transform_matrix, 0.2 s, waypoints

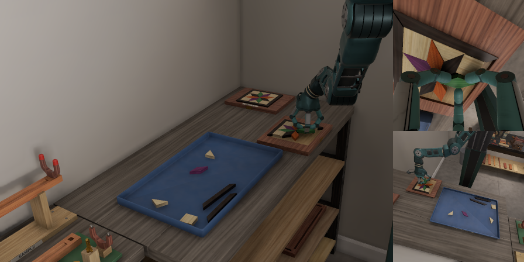R 365 -413 26, -1 5 -100, -99 11 2, 30, tips 0 -24 137, 19 11 136, -20 12 137. Base. Camera -191 1090 791, 53 -73 -43, -82 -57 -5
matrix: -0.108 -0.994 -0.014 0.365 -0.993 0.108 0.053 -0.413 -0.051 0.020 -0.998 0.026; gripper: 0.030; thumb: 0.000 -0.024 0.137; index: 0.019 0.011 0.136; middle: -0.020 0.012 0.137
base: 0.000 0.000 0.000

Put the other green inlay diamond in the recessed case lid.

matrix: -0.109 -0.994 -0.014 0.368 -0.993 0.108 0.052 -0.414 -0.050 0.020 -0.999 0.024; gripper: 0.026; thumb: 0.000 -0.023 0.136; index: 0.019 0.009 0.136; middle: -0.018 0.009 0.136
